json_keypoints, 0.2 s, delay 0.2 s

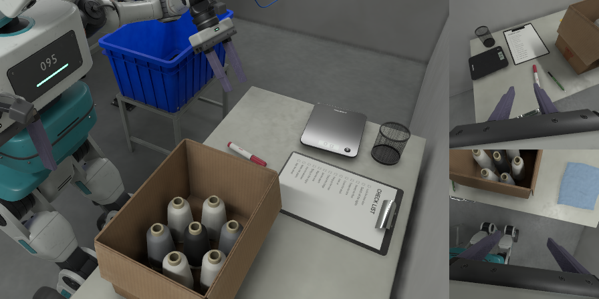R 311 -272 272, 0 0 -100, 0 -100 0, 128. L 472 316 182, 55 -16 -82, -29 -96 0, 52. Camera 819 -526 795, -30 66 -69, 91 41 0
{"right": {"points": [310.9, -272.4, 391.6, 311.1, -198.2, 271.7, 311.0, -346.2, 271.4]}, "left": {"points": [406.1, 335.6, 280.0, 461.2, 281.5, 181.4, 482.2, 350.3, 181.6]}}

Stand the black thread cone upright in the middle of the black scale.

{"right": {"points": [310.8, -273.4, 391.1, 310.9, -199.3, 271.2, 310.9, -347.3, 271.0]}, "left": {"points": [425.9, 249.7, 308.3, 481.0, 195.3, 209.8, 502.1, 264.1, 209.9]}}
